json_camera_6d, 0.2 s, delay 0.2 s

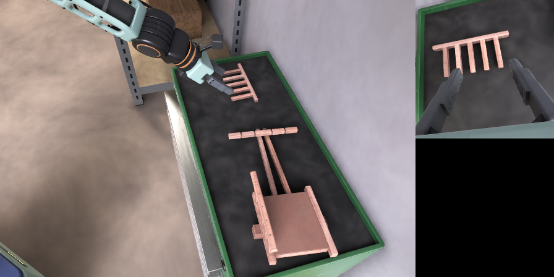R 45 -148 769, 67 29 68, 25 78 -57, 64. Camera 584, -1 -59 -81
{"arm": {"position": [0.045, -0.148, 0.769], "rotation": [0.698, -0.556, -0.452, 0.252, 0.781, -0.572], "gripper": 0.064}}

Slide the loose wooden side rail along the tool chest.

{"arm": {"position": [0.053, -0.134, 0.793], "rotation": [0.701, -0.560, -0.441, 0.259, 0.776, -0.575], "gripper": 0.064}}
